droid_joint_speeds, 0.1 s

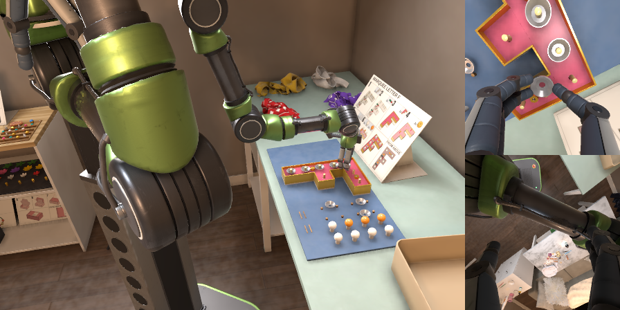R joints 29 79 128 20 115 -14, 234 -343 1600, 0 0 -100, 100 0 0, 126, tips 0 -75 146, 12 74 147, -12 74 147. L joints 38 9 79 -31 -63 -125, 426 552 887, -1 -3 -100, 8 100 -3, 28, tips 0 23 145, 12 -22 146, -12 -21 146. Torso joints 791. Base. Camera 625 -626 1736, -42 71 -56, 89 45 -9

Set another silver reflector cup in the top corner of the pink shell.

[0.00, 0.00, 0.00, 0.00, 0.00, 0.00, 0.00, 0.000, 0.000, 0.000, 0.000, 0.000, 0.000, 0.000, 0.000, 0.000, 0.17, 0.19, -0.26, 0.20, 0.18, -0.39, 0.90, 0.000, 0.000, 0.000, 0.000, 0.000, 0.000, 0.000, 0.000, 0.000, 0.000, 0.000, 0.000, 0.00]
